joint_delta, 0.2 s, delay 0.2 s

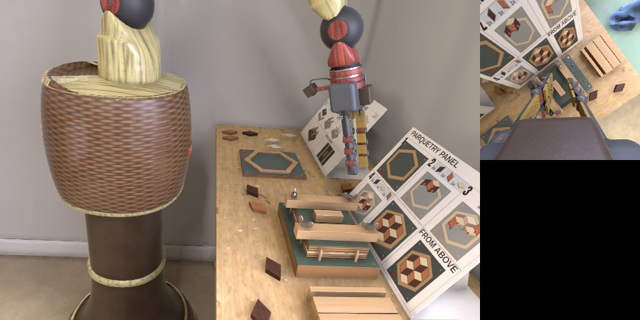R joints 24 8 48 87 1 19 6, 595 -245 248, 29 -12 -95, -50 -87 -4, 32. Torso joints 395. Base. Camera 326 -933 556, 3 90 -43, 99 2 10

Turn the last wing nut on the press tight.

done
